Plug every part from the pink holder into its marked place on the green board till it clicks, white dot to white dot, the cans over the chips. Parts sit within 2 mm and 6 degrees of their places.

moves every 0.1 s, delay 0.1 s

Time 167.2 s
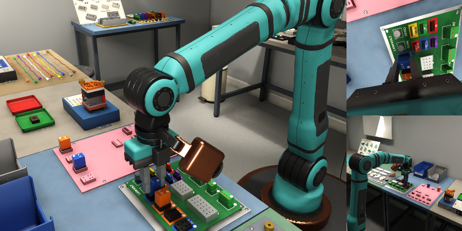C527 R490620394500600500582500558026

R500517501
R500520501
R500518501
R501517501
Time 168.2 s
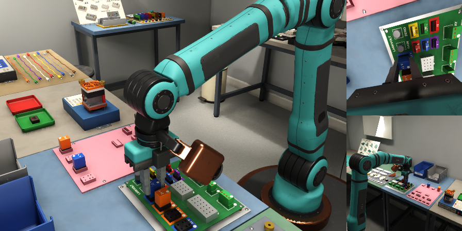C527 R490621394500600500582500558026

hold
R501497501500500500511
hold
hold
hold
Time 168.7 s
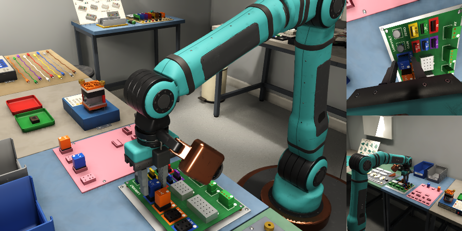C527 R490621394500600500582500558037

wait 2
R500497501
R500491501
R500485501
R497479503
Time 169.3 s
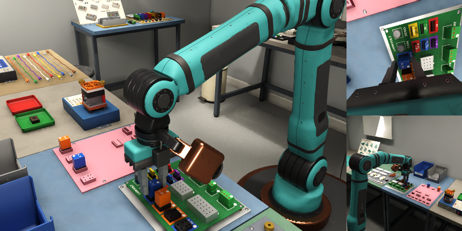C527 R490620394500600500582500558037

R492479506
R478484514
R463491523
R448496532
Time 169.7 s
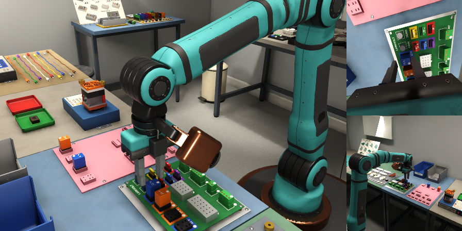C527 R487614395500600500582500558037

R439498537
R435498540
R433499541
R432499541
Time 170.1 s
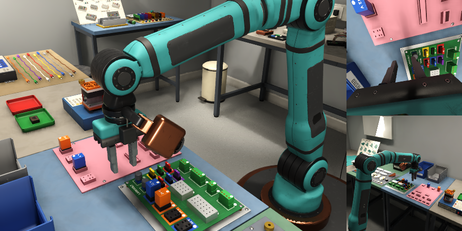C527 R469613406500600500582500558037

R434499540
R441501536
R452504530
R468506520
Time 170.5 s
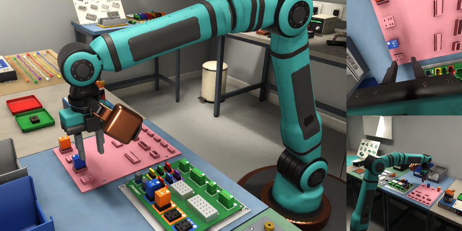C527 R448614418501600500582500558037

R482507511
R493505504
hold
R500501501
